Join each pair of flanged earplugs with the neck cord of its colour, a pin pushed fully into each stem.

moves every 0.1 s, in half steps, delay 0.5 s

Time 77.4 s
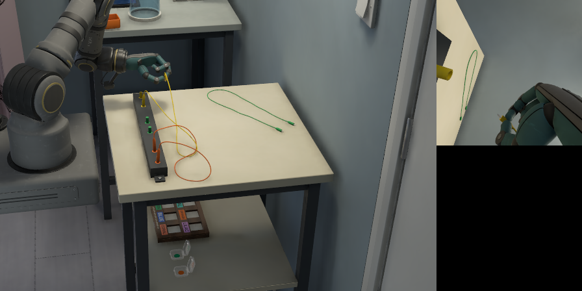C532 R473718682578533446563469572000t515531590i516544591m506537553e435647639

R486500505
hold
hold
hold
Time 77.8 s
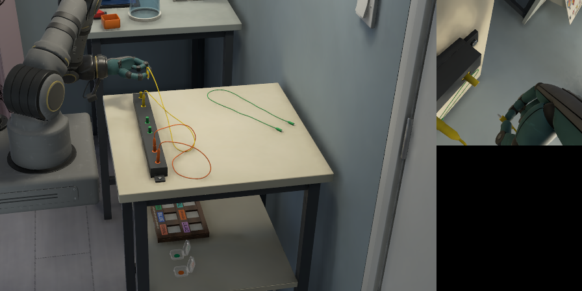C532 R461718688592508461540491591000t515531590i516545591m506537553e428648643

R501516498508500506500t502516491i504485488e510510503
R501532498515500514500t503521486i505481483
R502546497521500518500i505480483
R502548497520500520500t503522485i505479482
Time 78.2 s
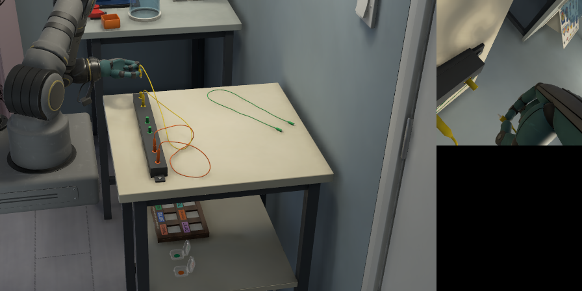C532 R457718690595500468532500595000t515531590i516545591m506537553e425648643

R502540497516500515500
R502528497
R502514497i505479481
R501506498
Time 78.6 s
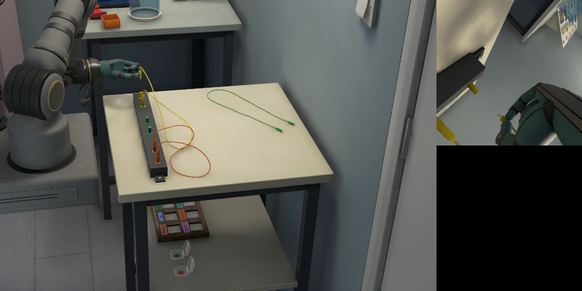C532 R457721690595505468532497595000t515531590i516545591m506537553e427650644

hold
hold
hold
R501500498
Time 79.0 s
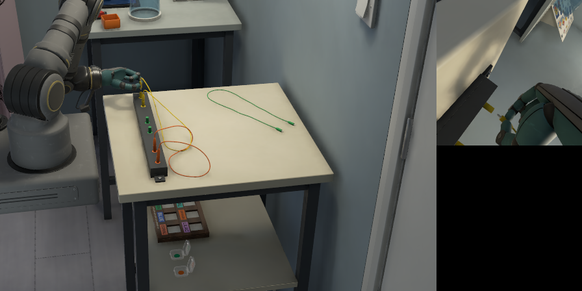C532 R457728690594515469532491594000t515532590i516545592m506537553e428653645

R501502498
R501504498
R503504500
R503504500
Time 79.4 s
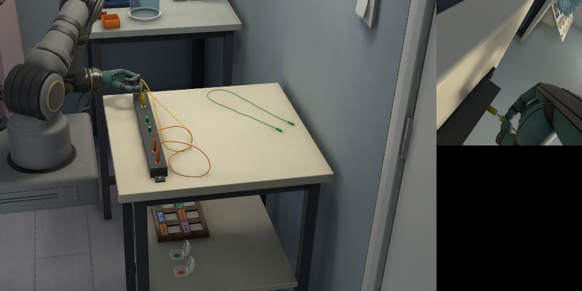C532 R457728690594515469532491594000t515532590i516545592m506537553e428653645

R503504500
R501506498
R501508498
R501508498
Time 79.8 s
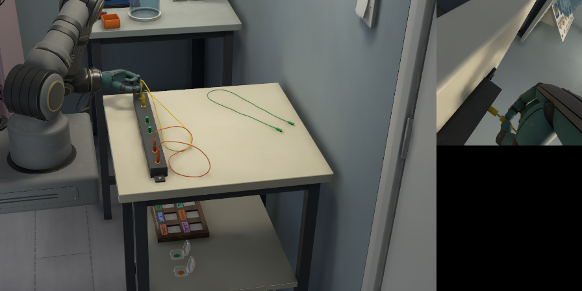C532 R457729690594515469532491594000t515532590i516545592m506537553e428654645

hold
hold
R501504498
hold
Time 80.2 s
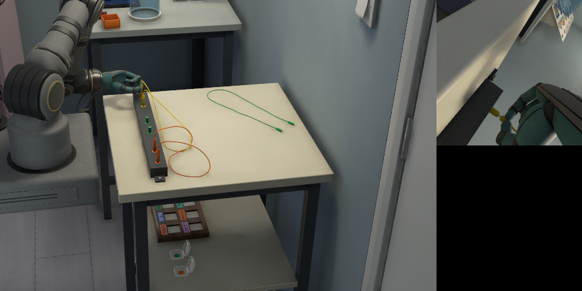C532 R457729690594515469532491594000t515532590i516545592m506537553e428654646

hold
R501506498
R503510500499498502500
R503514500
